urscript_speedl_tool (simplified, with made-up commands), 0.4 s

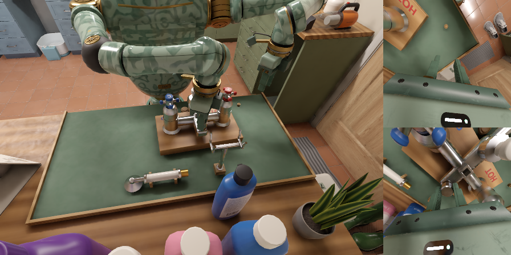R 46 435 394, 0 100 0, 33 0 94, 29. L 266 407 547, 0 100 0, 69 0 73, 34. Base. Camera 1440, 2 76 65, 100 -3 0

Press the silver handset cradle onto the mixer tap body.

right: speedl(in_tool([0.000, 0.000, 0.000, 0.00, -0.01, 0.01]), a=5)
right: rq_move(164)
left: speedl(in_tool([0.000, 0.000, 0.000, 0.00, 0.00, 0.00]), a=5)
left: rq_move(176)
set_base([0.000, 0.000, 0.000])
